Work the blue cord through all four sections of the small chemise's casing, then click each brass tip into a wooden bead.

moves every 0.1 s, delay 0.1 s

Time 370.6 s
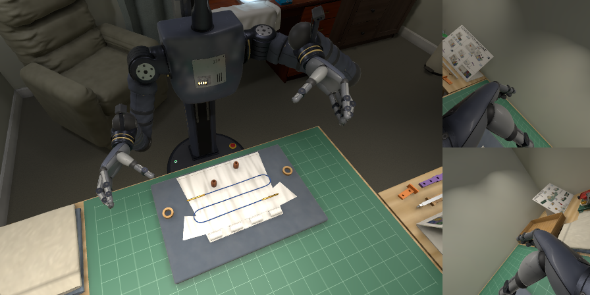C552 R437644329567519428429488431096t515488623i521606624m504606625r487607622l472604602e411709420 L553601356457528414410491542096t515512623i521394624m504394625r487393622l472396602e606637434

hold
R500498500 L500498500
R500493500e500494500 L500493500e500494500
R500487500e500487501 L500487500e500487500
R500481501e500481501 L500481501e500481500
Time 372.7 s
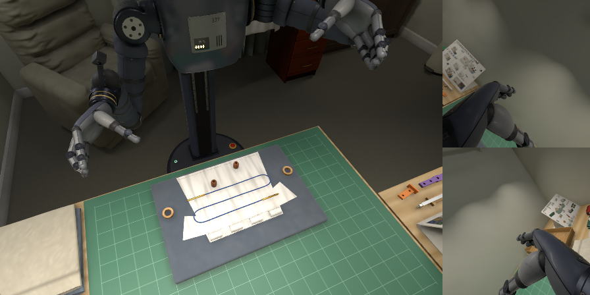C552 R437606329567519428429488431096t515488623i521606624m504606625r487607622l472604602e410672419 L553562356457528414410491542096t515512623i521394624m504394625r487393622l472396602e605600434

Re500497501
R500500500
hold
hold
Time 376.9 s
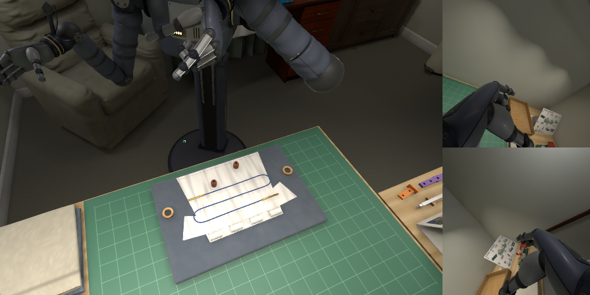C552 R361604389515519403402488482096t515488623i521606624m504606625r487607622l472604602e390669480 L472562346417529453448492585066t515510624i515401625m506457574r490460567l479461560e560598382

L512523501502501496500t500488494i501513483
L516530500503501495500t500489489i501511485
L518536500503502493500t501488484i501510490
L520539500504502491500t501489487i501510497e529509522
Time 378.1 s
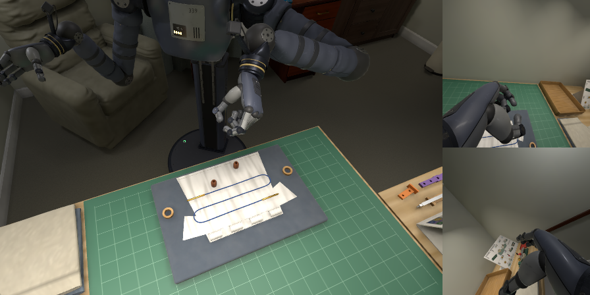C552 R361604389515519403402488482096t515488623i521606624m504606625r487607622l472604602e390669480 L496610346433567467453497588008t517470606i518437608m506457574r490460566l479461559e589607406

L521542500506503485500t500499499i500502499l500499500
L521542500506503485500t500500501i499499501r500500501l500500501
L521542499506502486500t501500500
L521542499506502486500t501496499i501503499m500500499r500500499l500500499e506500507
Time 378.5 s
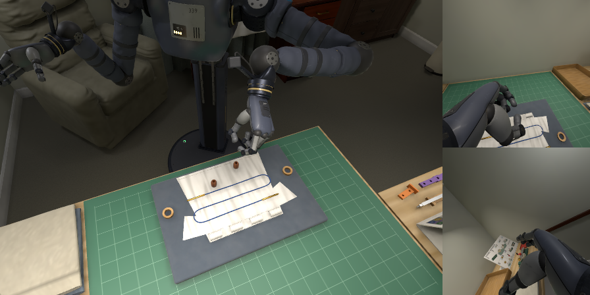C552 R361604389515519403402488482096t515488623i521606624m504606625r487607622l472604602e390669480 L506629347449582476457499590008t517471606i518439607m506456574r490460566l479461559e593607412

L521543500506503486500t500498500i500499500m500500501r500500499l501500500e503500505
L521542500506503487500i500499500m500500501r500500499
L521543500505502488500t499500501m500500501r500500501
L520543500505502488500
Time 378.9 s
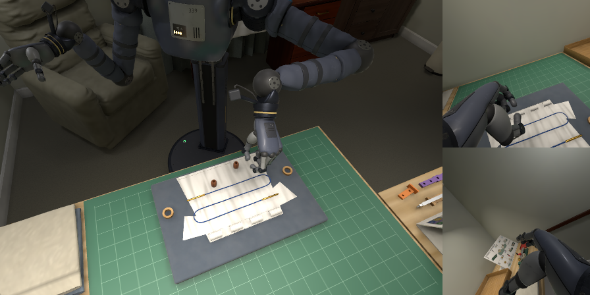C552 R361604389515519403402488482096t515488623i521606624m504606625r487607622l472604602e390669480 L516649347466593485461500592007t518469606i518438608m506456574r490460565l479461559e595607414

L519543500505502489500t500499500
L519544500504502490500
L519544500503501490500
L516541500503501492500
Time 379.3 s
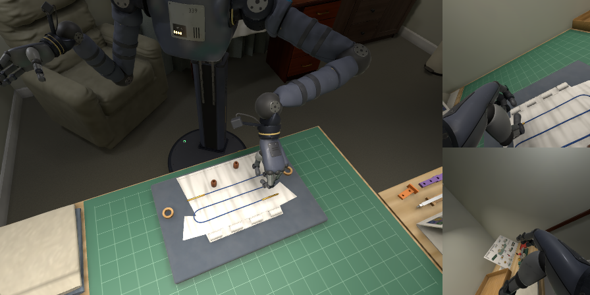C552 R361604389515519403402488482096t515488623i521606624m504606625r487607622l472604602e390669480 L526668347482598493464500593006t517468606i518438608m506456574r490460566l479461560e595611415

L513538500502501495500
L510534500501500497500e497507499
L507528500
L504520500
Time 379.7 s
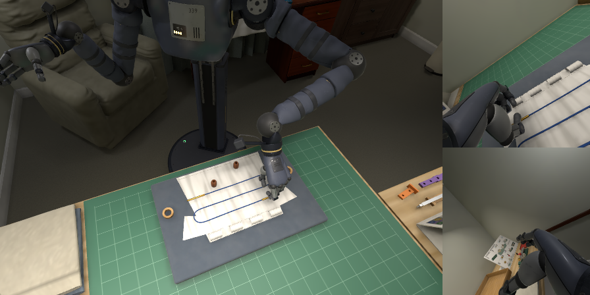C552 R361604389515519403402488482096t515488623i521606624m504606625r487607622l472604602e390669480 L532686347490599497465500594006t517468606i518438608m506456574r490460566l479461560e593615415

L503516501
L502509500
hold
hold
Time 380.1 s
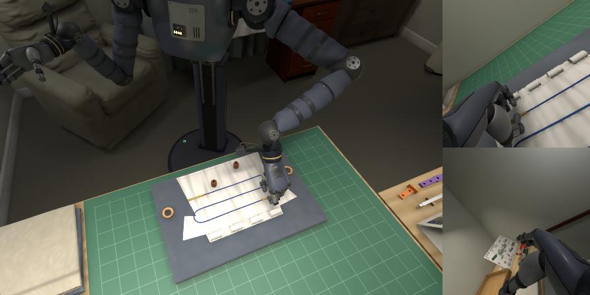C552 R361604389515519403402488482096t515488623i521606624m504606625r487607622l472604602e390669480 L533693347490599496464500593006t517468606i518438608m506456574r490460566l479461560e592618415

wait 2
L500504500
L501509500
L501512501
L501513501
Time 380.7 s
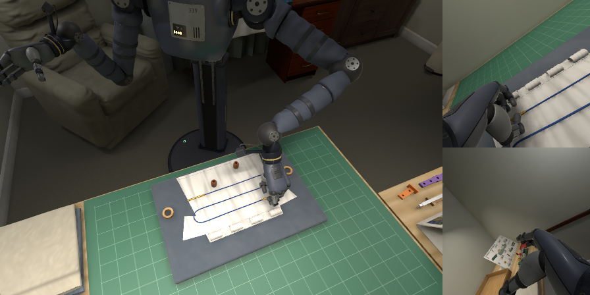C552 R361604389515519403402488482096t515488623i521606624m504606625r487607622l472604602e390669480 L534695347490599496464500593006t517468606i518438608m506456574r490460566l479461560e592618415

L501512500
L500509500500501500500
L500507500
L500505500
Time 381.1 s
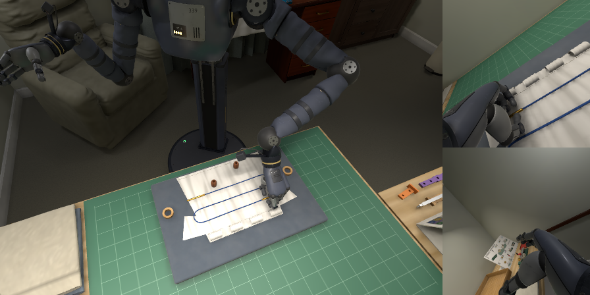C552 R361604389515519403402488482096t515488623i521606624m504606625r487607622l472604602e390669480 L534700347490599496465500594006t517468606i518438608m506456574r490460566l479461560e591621415

hold
hold
Lt500497500i500504500
Lt500496500i500505500
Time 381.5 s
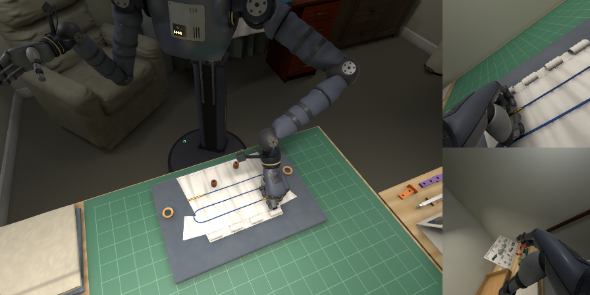C552 R361604389515519403402488482096t515488623i521606624m504606625r487607622l472604602e390669480 L534701347490599496465500594006t517468606i518438608m506456574r490460566l479461560e591621415

hold
L500501500t500497500i500505500
Li500505500
hold
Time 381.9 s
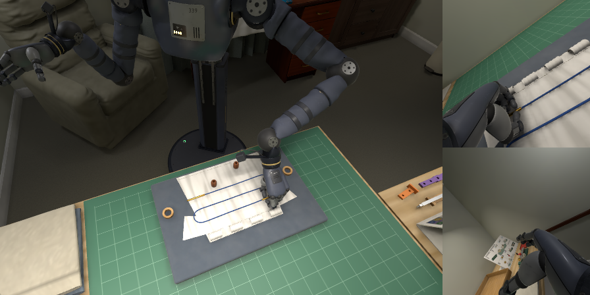C552 R361604389515519403402488482096t515488623i521606624m504606625r487607622l472604602e390669480 L534701347490599496465500594000t517464606i519443607m506456574r490460566l479461560e591621415

Lt500498500i500504500
Lt500498500i500502500
Lt500501500i500501500
Lt501498498i501503498m500500499r500500498l500500499
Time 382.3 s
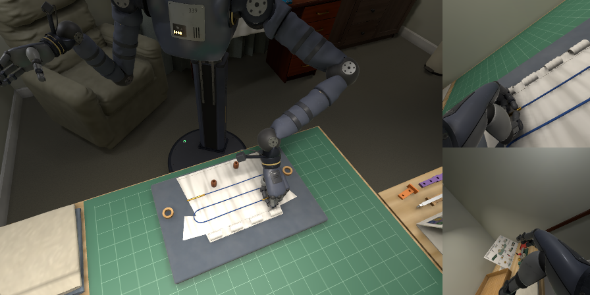C552 R361604389515519403402488482096t515488623i521606624m504606625r487607622l472604602e390669480 L534701347490599496465500594000t517463606i519446608m506457574r490460566l479461560e591621415

Lm500500497r500500497l500500497
L500498501t501497498i501504498
L500495501t500497499m500500497r500500497
L500491500m500500497l500499498
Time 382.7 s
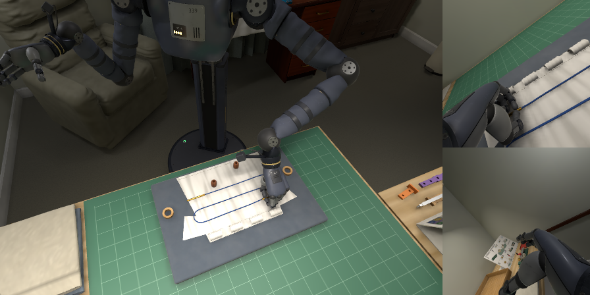C552 R361604389515519403402488482096t515488623i521606624m504606625r487607622l472604602e390669480 L534700347490599497465500594000t518463605i519447607m506456572r490460564l479461557e591621415

L500489499i500504498m500500497r500500497
L500488499t500495498i500505498m500500497l500499498
L500488500i501506497m500500497r500499497l500499498
Lt501494497m500500497l500499498
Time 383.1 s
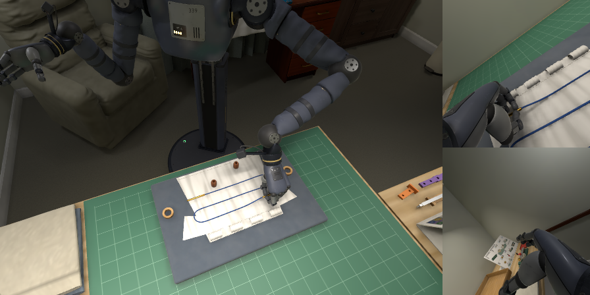C552 R361604389515519403402488482096t515488623i521606624m504606625r487607622l472604602e390669480 L534696347490599496465500594000t517463606i519447608m506456568r490460561l479460555e592619416

L500498500t501493497i501507496r500499498l500499498
Lt501492496i501508495m500499498r500499498l500499498
hold
L498499499
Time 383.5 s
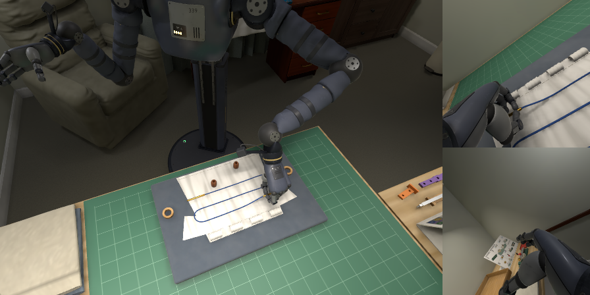C552 R361604389515519403402488482096t515488623i521606624m504606625r487607622l472604602e390669480 L534695347490599496465500594000t517462606i519447608m506456565r490458558l478458553e592618416

L494497496t501495498i501506497m500499498r500499498l500500499
L488496493t501497499i501504498
L482495489500499499500m500500499r499499500
L477494485m500501501l501501501
